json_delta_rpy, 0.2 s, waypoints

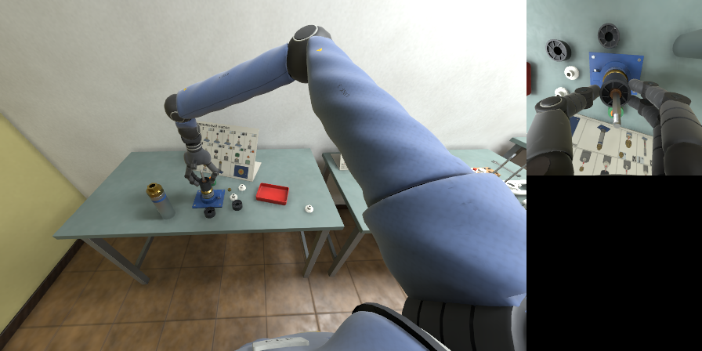R 807 73 135, -1 0 -100, 24 97 0, 45, tips 0 -34 176, 15 33 178, -15 33 178. Base. Head -16 41. Camera 139 -26 706, 72 -21 -66, -28 -96 0

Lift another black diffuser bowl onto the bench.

{"arm": {"position": {"x": 0.4, "y": 0.3, "z": 1.7}, "grip": 0.19, "thumb": {"thumb_x": 0.0, "thumb_y": 12.0, "thumb_z": -3.0}, "index": {"index_x": 0.0, "index_y": -9.0, "index_z": -1.5}, "middle": {"middle_x": 0.0, "middle_y": -9.0, "middle_z": -2.0}}, "head": {"pan": 0.2, "tilt": 0.0}}
